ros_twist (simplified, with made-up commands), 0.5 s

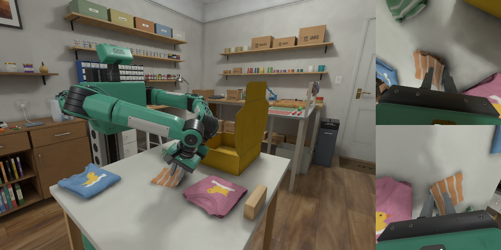R 684 -144 50, -41 8 -91, -89 -23 39, 25. L 659 -65 46, -33 -28 -90, 89 22 -40, 25. Base. Camera 1092 -592 401, -60 76 -25, 78 62 0

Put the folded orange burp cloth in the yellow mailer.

right_twist: {linear: {x: 0.009, y: -0.004, z: 0.041}, angular: {x: 0.08, y: -0.28, z: 0.00}}
right_gripper: {position: 0.040}
left_twist: {linear: {x: 0.006, y: 0.008, z: 0.042}, angular: {x: 0.07, y: -0.28, z: 0.00}}
left_gripper: {position: 0.039}
cmd_vel: {linear: {x: 0.000, y: 0.000}, angular: {z: 0.000}}
